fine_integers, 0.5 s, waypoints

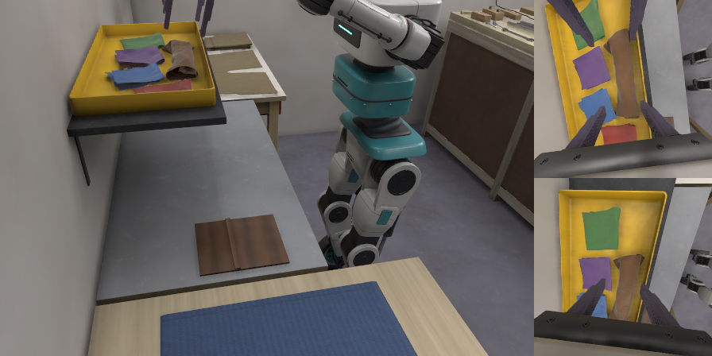R 610 -97 472, 26 10 -96, -97 2 -26, 79. L 611 62 473, 25 -11 -96, -97 2 -26, 79. Base. Camera 657 1172 756, -19 -80 -56, -97 22 1
60959,-9662,47232,-20326,20454,-1664,7937,61066,6235,47326,-20930,21650,-3940,7948,0,0,0

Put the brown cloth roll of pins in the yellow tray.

59922,-12117,49839,-20353,20453,-1706,7937,60004,7775,49852,-20901,21631,-3967,7948,0,-2,-3
